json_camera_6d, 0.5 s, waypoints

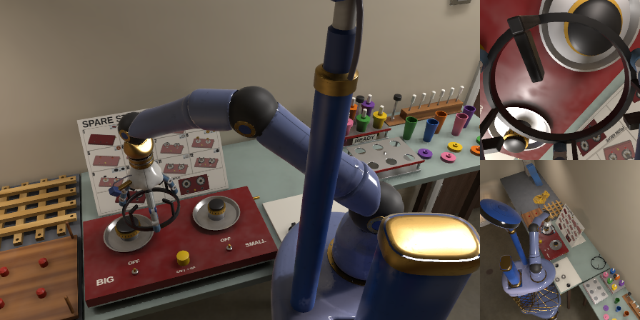R -238 123 1121, 2 78 62, -32 -59 75, 142, tips 0 -83 146, 72 40 146, -69 40 147. Base. Camera 948, -1 -78 -63
{"arm": {"position": [-0.238, 0.123, 1.121], "rotation": [-0.949, 0.214, -0.233, -0.315, -0.585, 0.747], "gripper": 0.142, "thumb": [0.000, -0.083, 0.146], "index": [0.072, 0.040, 0.146], "middle": [-0.069, 0.040, 0.147]}, "base": [0.000, 0.000, 0.000]}

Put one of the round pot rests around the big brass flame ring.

{"arm": {"position": [-0.307, 0.152, 1.117], "rotation": [-0.948, 0.205, -0.242, -0.317, -0.588, 0.744], "gripper": 0.133, "thumb": [0.002, -0.068, 0.150], "index": [0.052, 0.027, 0.152], "middle": [-0.051, 0.029, 0.152]}, "base": [0.000, 0.000, 0.000]}
